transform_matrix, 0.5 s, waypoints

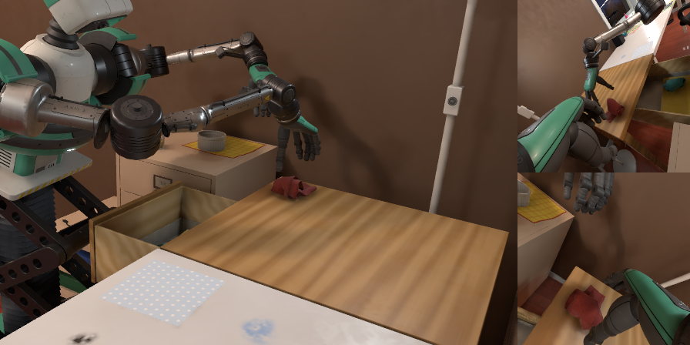R 579 242 269, 2 3 -100, 25 97 3, 96, tips 15 -10 124, 21 103 125, 4 103 125, -13 104 122, -28 102 103. L 439 400 342, 15 -18 -97, -61 76 -24, 50, tips 15 -15 124, 21 -79 125, 4 -80 125, -13 -80 122, -27 -82 109. Base. Camera 892 -984 670, -29 90 -33, 94 33 7
right matrix: -0.967 0.253 0.018 0.579 0.253 0.967 0.031 0.242 -0.009 0.034 -0.999 0.269; gripper: 0.096; thumb: 0.015 -0.010 0.124; index: 0.021 0.103 0.125; middle: 0.004 0.103 0.125; ring: -0.013 0.104 0.122; little: -0.028 0.102 0.103
left matrix: -0.780 -0.607 0.152 0.439 -0.626 0.758 -0.182 0.400 -0.005 -0.238 -0.971 0.342; gripper: 0.050; thumb: 0.015 -0.015 0.124; index: 0.021 -0.079 0.125; middle: 0.004 -0.080 0.125; ring: -0.013 -0.080 0.122; little: -0.027 -0.082 0.109
base: 0.000 0.000 0.000

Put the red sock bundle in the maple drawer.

right matrix: -0.959 0.280 0.040 0.576 0.283 0.954 0.098 0.246 -0.011 0.106 -0.994 0.239; gripper: 0.088; thumb: 0.015 -0.003 0.126; index: 0.021 0.100 0.126; middle: 0.004 0.101 0.125; ring: -0.013 0.102 0.122; little: -0.028 0.101 0.105
left matrix: -0.780 -0.607 0.152 0.439 -0.626 0.758 -0.182 0.400 -0.005 -0.237 -0.971 0.342; thumb: 0.015 -0.014 0.124
